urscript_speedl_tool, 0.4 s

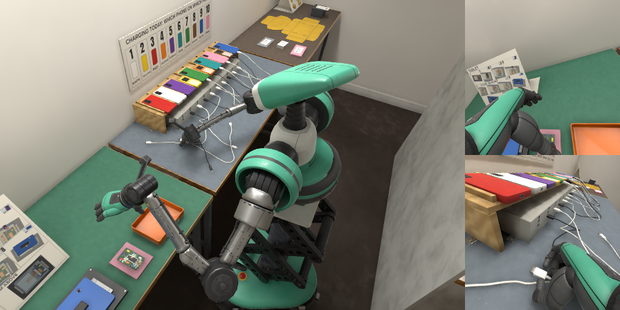R -179 1016 1069, -42 90 12, 32 2 95, 12, tips 17 28 106, 18 66 108, 6 44 74, -10 41 66, -22 39 60. L -297 812 525, 1 98 18, 100 0 -3, 96, tips 15 12 123, 21 -106 124, 4 -106 125, -13 -107 122, -28 -104 102. Base. Camera 1014, 5 72 70, 100 -6 0

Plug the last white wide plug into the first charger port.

speedl(in_tool([-0.001, 0.039, 0.004, -0.03, -0.02, -0.02]), a=5) # right
rq_move(224) # right
set_thumb([0.001, 0.000, 0.002]) # right
set_index([0.000, 0.000, 0.000]) # right
set_middle([0.000, 0.000, 0.000]) # right
set_ring([0.000, 0.000, 0.000]) # right
set_little([0.000, 0.000, 0.000]) # right
speedl(in_tool([0.000, 0.000, 0.000, 0.00, 0.00, 0.00]), a=5) # left
rq_move(0) # left
set_thumb([0.000, 0.000, 0.000]) # left
set_index([0.000, 0.000, 0.000]) # left
set_middle([0.000, 0.000, 0.000]) # left
set_ring([0.000, 0.000, 0.000]) # left
set_little([0.000, 0.000, 0.000]) # left
set_base([0.000, 0.000, 0.000])
